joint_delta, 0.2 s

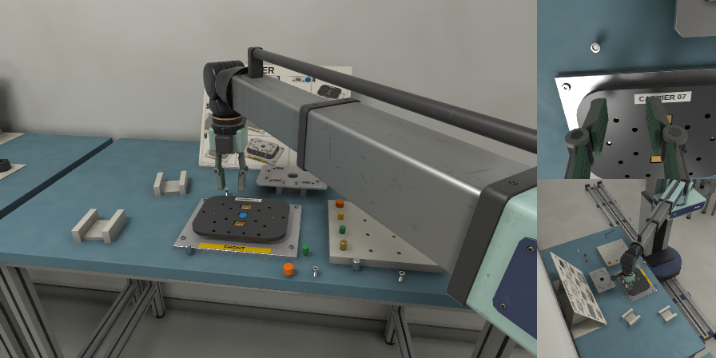R joints 53 91 199 197 0 -92 38, 561 -686 915, 0 0 -100, -100 2 0, 35. Torso joints 630. Base. Camera 385 -22 1279, 12 -88 -46, -99 -14 0

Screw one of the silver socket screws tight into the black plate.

R502499509509500501273500 B500500500
